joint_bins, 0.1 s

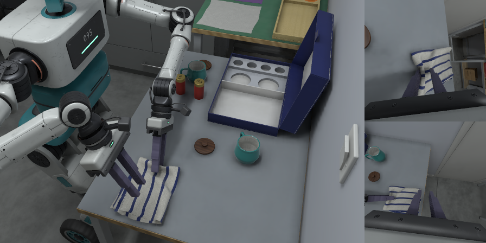R joints 79 79 -58 122 -97 90 41, 451 -360 220, 42 1 -91, 0 -100 -1, 26. L joints 79 12 -101 96 -108 40 91, 414 -161 27, 10 -61 -78, -1 -79 62, 33. Torso joints 315. Base. Camera 717 -773 945, -23 65 -72, 95 32 -1

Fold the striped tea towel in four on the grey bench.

128 128 128 128 128 128 128 51 134 126 129 130 132 137 130 67 128 128 128 128
